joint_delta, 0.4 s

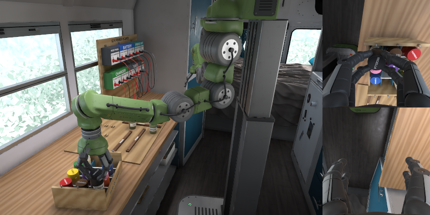R joints 80 -16 74 60 107 162 26, 150 -594 170, 0 0 -100, 100 2 0, 126, tips 18 -74 147, 18 74 147, -18 74 147, -18 -74 147. L joints 33 -1 69 38 131 135 -79, 479 446 135, 1 -2 -100, 100 6 1, 17, tips 19 17 145, 18 -16 146, -18 -17 145, -18 18 146. Torso joints 707. Base. Camera 169 1059 634, 13 -92 -37, -99 -14 0

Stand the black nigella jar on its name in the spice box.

Rr500500500 L499502425530550423551485t499487494i501523490m501522490r501474488
